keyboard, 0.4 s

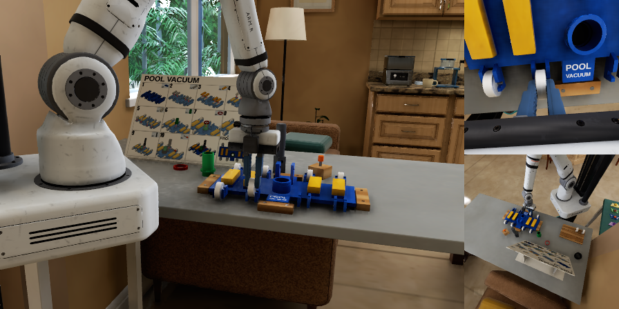R 54 293 917, -1 100 0, 97 0 -26, 13. Base. Camera 1169, 1 24 97, 100 -2 0

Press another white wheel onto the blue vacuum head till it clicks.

> f9 x13
